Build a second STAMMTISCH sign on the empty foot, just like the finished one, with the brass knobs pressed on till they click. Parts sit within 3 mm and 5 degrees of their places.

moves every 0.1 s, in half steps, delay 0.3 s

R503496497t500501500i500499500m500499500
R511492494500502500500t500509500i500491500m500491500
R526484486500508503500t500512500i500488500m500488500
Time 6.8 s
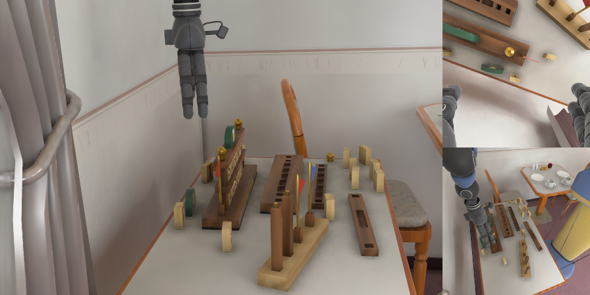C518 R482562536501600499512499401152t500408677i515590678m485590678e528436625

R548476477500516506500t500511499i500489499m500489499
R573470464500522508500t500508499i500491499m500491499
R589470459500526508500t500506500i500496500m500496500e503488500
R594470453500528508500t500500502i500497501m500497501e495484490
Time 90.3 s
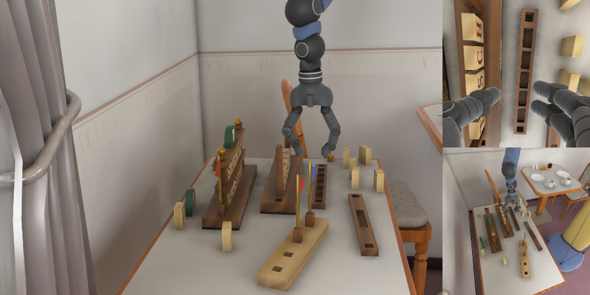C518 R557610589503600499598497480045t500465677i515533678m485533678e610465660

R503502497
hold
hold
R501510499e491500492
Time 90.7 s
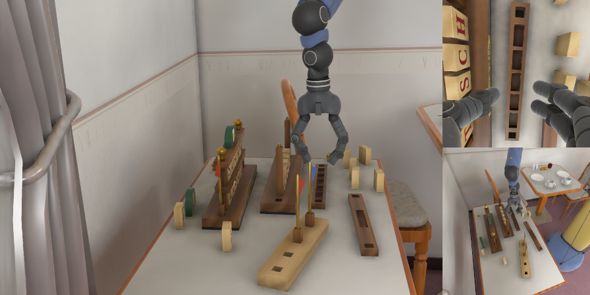C518 R561614588503600499598497480045t500465677i515533678m485533678e611467661

R501524499
R501538499
R504548498
R501548499
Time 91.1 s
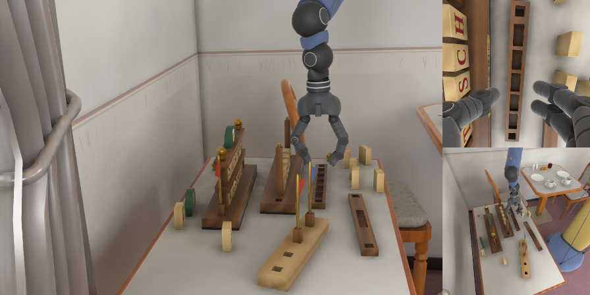C518 R561616588503600499598497480045t500465677i515533678m485533678e610467660

R503544497
R504532498
R503520497
R503508500e496502496
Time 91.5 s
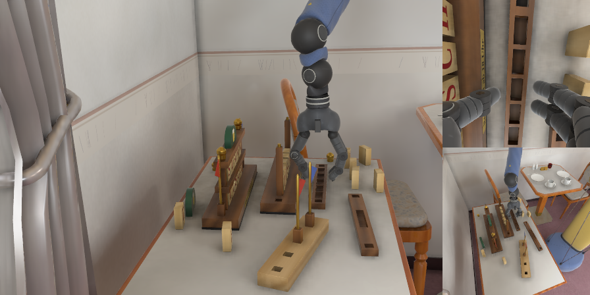C518 R560627588504600499598496480045t500465677i515533678m485533678e607472657

hold
hold
hold
Rt500506500i500495500m500496501
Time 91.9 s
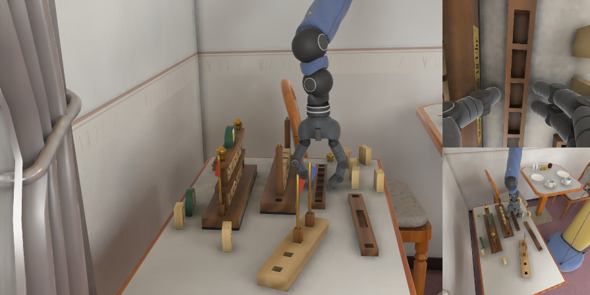C518 R561631588503600499598497480045t500466677i515533678m485533678e606474656

hold
Rt500506500i500495500m500496501
Rt500506500i500495500m500494500
Rt500506500i500495500m500494500
Rt500501500i500495500m500494500
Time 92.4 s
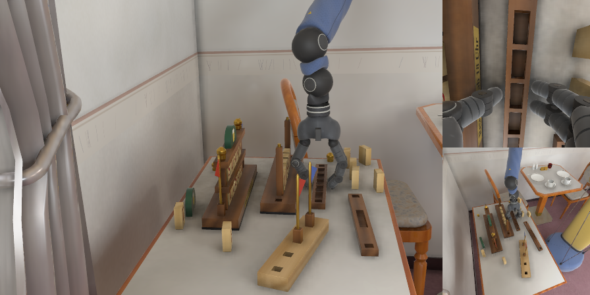C518 R561631588503600499598497480038t500470677i515530678m485531678e606474656

Rt500506498i500496499m500495499
Rt500517493i500488495m500487495
Rt500528488i500480493m500480492
Rt500530486i500478492m500478491
R501488499
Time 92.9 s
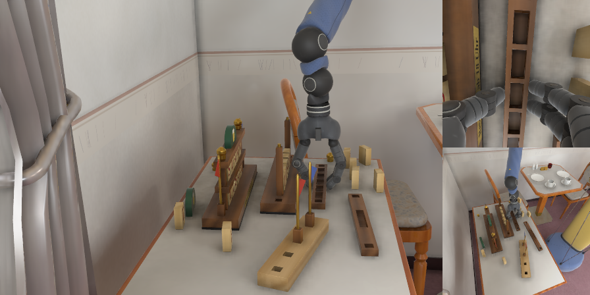C518 R561631588503600499598497480030t500473677i515526679m485526679e606474656

R503472497t500529487
R501448499
R501424499t500528488
R499406499
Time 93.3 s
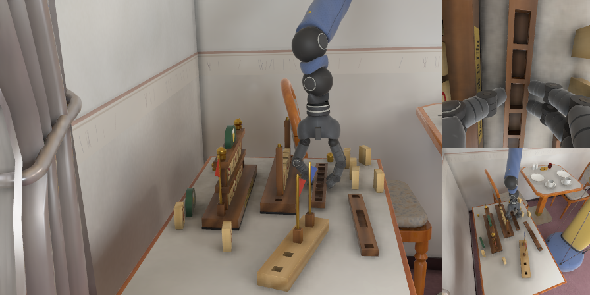C518 R561630588503600499598497480028t500475676i515525678m485525678e606474656

R496400499e521456519
R490400502e519454518
R483402504
R472410507
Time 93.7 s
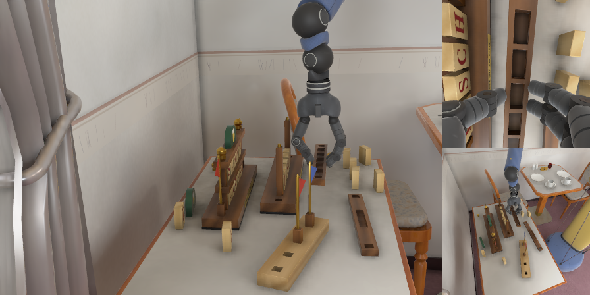C518 R560613588503600499598497480028t500475676i515525678m485525678e610468660

R461420510501498499500
R455436511
R457454509
R465476506e485490489
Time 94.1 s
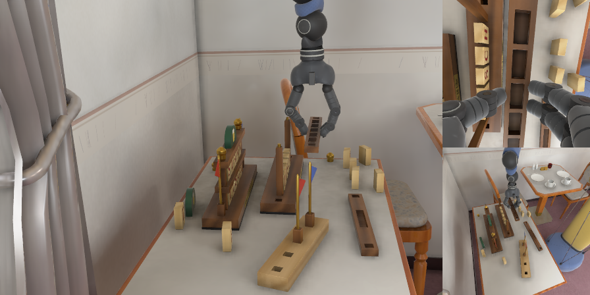C518 R557595589503600499598497480028t500475676i515525678m485525678e615459664

R482502505e487498491
R496510502e494502497
R500504500
hold
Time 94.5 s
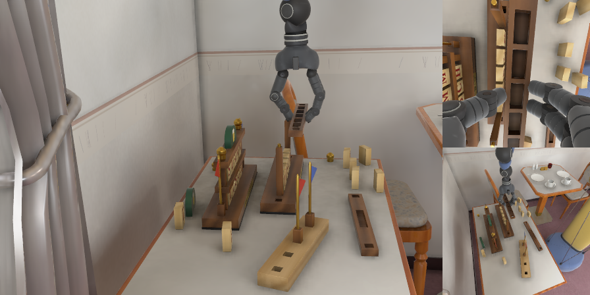C518 R547586592503600499598496481028t500475676i515525678m485525678e613455662

hold
hold
R487498499
R470502503
R462506503499500501500
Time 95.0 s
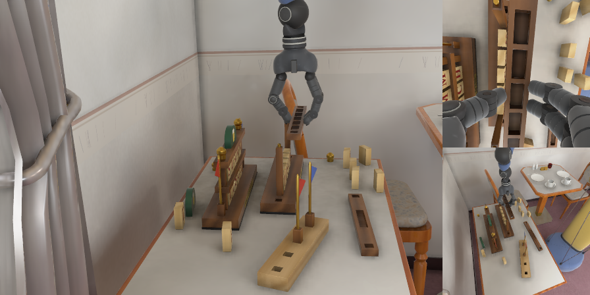C518 R546588592503600499598497481028t500475676i515525678m485525678e612455662

R465512503
R479512502500500503500
R494512500
R501510499
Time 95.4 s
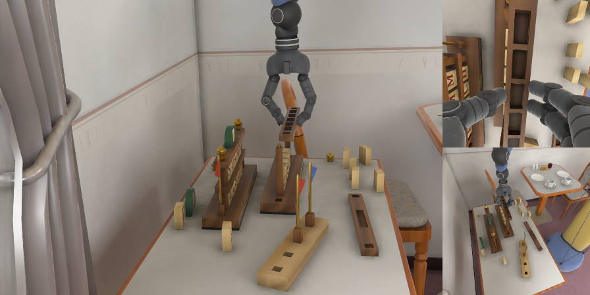C518 R540589593503600499598497481028t500475676i515525678m485525678e609456660

R503510497
R501512499
R501512499
R503512497
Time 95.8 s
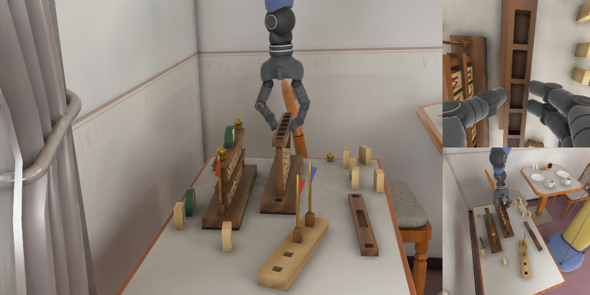C518 R537593593502600499598497481028t500475676i515525678m485525678e607457658

R503510497
hold
hold
hold
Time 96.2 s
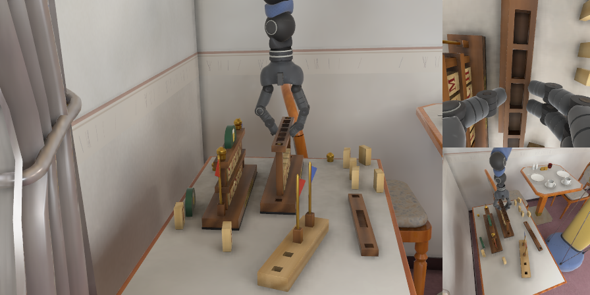C518 R537596593502600499598498481028t500475676i515525678m485525678e606459658

R501510499
R501524499e485510489
R501534499
R501538499500500500500
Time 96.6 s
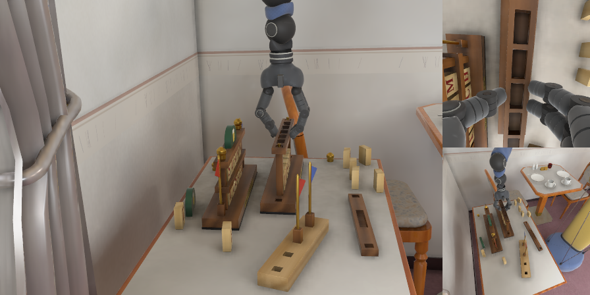C518 R537597593502600499598498481028t500475676i515525678m485525678e606459658

R504540498
R503538500
R501528499
R503518500
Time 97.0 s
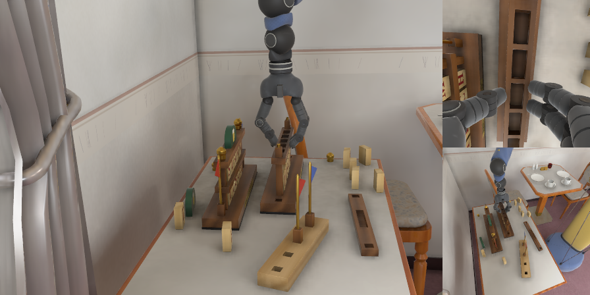C518 R537605593503600499598497481028t500475676i515525678m485525678e604462656

R503506500
hold
hold
hold
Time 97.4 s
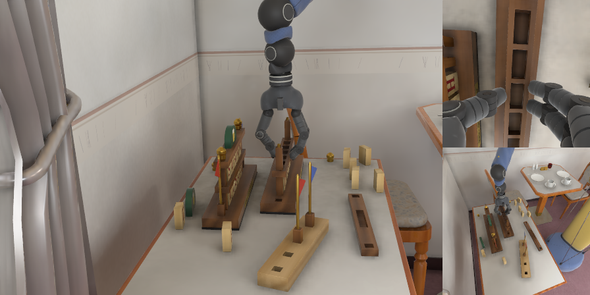C518 R537612593503600499598497481028t500475676i515525678m485525678e602465654

R500498497
hold
R500500497
R501500499
R503500497
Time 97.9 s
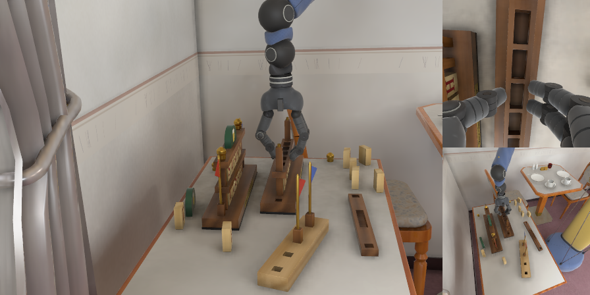C518 R537612593502600499598497481028t500475676i515525678m485525678e602466654

R504500498
R503500500
hold
hold
